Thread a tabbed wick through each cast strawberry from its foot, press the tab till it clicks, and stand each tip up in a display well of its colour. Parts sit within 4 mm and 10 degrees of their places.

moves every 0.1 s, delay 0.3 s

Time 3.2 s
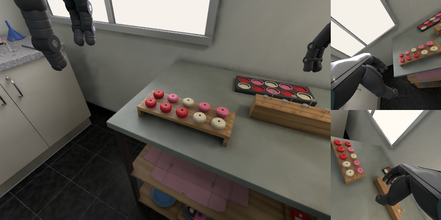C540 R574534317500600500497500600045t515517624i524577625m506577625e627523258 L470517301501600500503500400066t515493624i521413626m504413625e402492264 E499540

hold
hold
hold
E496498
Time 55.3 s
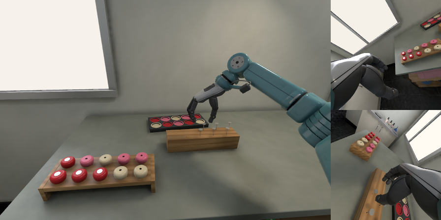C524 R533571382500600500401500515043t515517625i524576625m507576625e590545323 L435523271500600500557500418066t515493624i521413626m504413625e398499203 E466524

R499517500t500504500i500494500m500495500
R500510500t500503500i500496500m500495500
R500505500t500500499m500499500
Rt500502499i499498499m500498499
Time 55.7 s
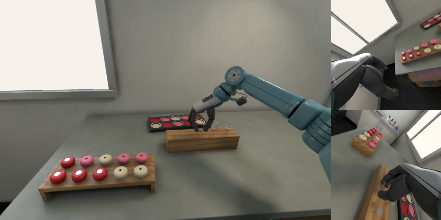C524 R533581382500600500401500516016t515531624i524562626m507562626e592548322 L435523271500600500557500418066t515493624i521413626m504413625e398499203 E466524

R500501500t500502500i500499500m500499500
Rt500501500i499498500m500498500
Ri500499500m500499500
Rt500501499
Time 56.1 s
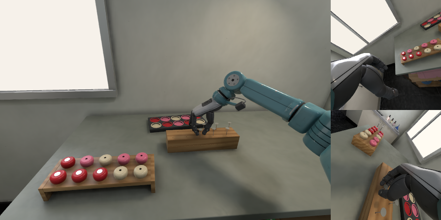C524 R533584382500600500401500515008t516534624i524557625m507558625e592549321 L435523271500600500557500418066t515493624i521413626m504413625e398499203 E466524

Rt500501500i500501500m500501500
R500499500
R500493500
R500486500
R500477500
R500469500
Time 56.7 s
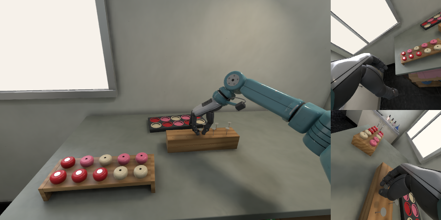C524 R533584382500600500401500516007t516535624i524557625m507558625e592549321 L435523271500600500557500418066t515493624i521413626m504413625e398499203 E466524

R500466500
R498466499
R490468493500497500500e491486504
R479472485501493500500
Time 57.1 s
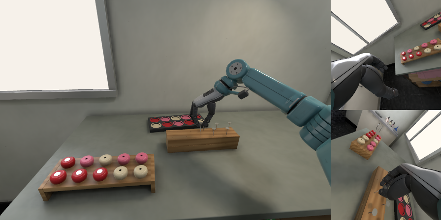C524 R533573382500600500401500515007t516536624i523557625m507558625e591547323 L435523271500600500557500418066t515493624i521413626m504413625e398499203 E466524

R468483478500490500500
R460495474500488500500
R457501472500486500500
R457500471500484500500
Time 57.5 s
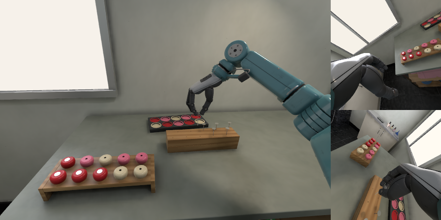C524 R527560377500600501400500509007t516536624i523557625m507558625e587541324 L435523271500600500557500418066t515493624i521413626m504413625e398499203 E466524

R458499471500483500500e479497508
R460501472499483500500e477497508
R461500473499482500500e473499508
R461501474500482500500e470499508
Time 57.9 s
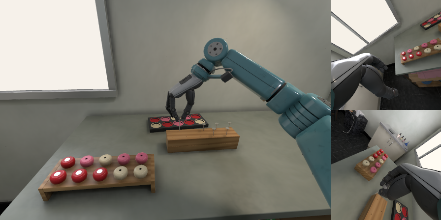C524 R509559365500600501401500487007t516536624i523557625m507558625e580542327 L435523271500600500557500418066t515493624i521413626m504413625e398499203 E466524

R459500473500483501500e468498507
R458500472500483501500e465498506
R457500471500484500500e463497504
R458502472500486500500e463498502
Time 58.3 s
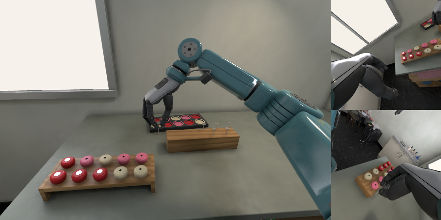C524 R489560351500600501409500458007t516536624i523557625m507558625e565540331 L435523271500600500557500418066t515493624i521413626m504413625e398499203 E466524

R463510475500488500500e467503501
R470520479500490500500e476508500
R481524488499494500500
R492521495499497501500
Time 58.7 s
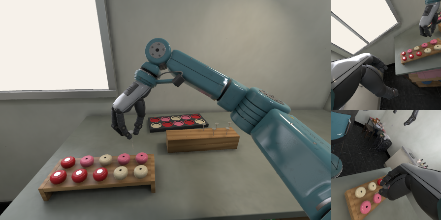C524 R474560340500600501419501441007t516536624i523557625m507558625e553540332 L435523271500600500557500418066t515493624i521413626m504413625e398499203 E466524

R499513498500499501500
hold
hold
hold
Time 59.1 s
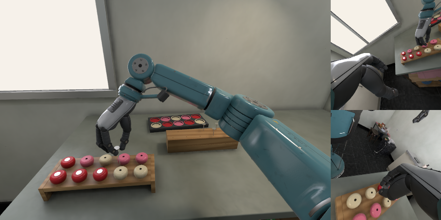C524 R467569335500600500424500435007t516536624i523557625m507558625e546543332 L435523271500600500557500418066t515493624i521413626m504413625e398499203 E466524

R500501496
R501502493
R501501494
hold
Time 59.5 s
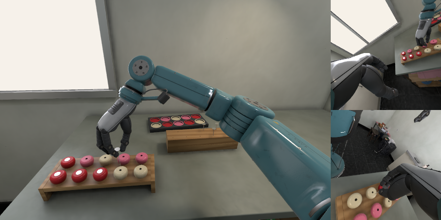C524 R467570335500600500424500435007t516536624i523557625m507558625e546544332 L435523271500600500557500418066t515493624i521413626m504413625e398499203 E466524

hold
hold
hold
R500506500
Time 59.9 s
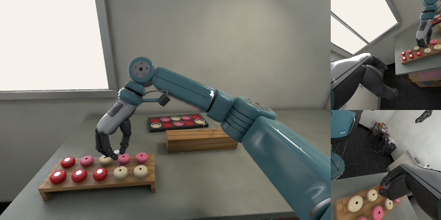C524 R467570333500600500424500435007t516536624i523557625m507558625e547545332 L435523271500600500557500418066t515493624i521413626m504413625e398499203 E466524

R500511500
R500514501
R499516503
R499519504
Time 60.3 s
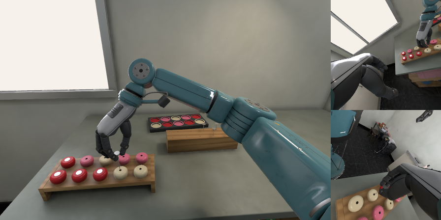C524 R467572333500600500424500435007t516536624i523557625m507558625e547545332 L435523271500600500557500418066t515493624i521413626m504413625e398499203 E466524

R499520504
R500518503
R500514502
R500508501
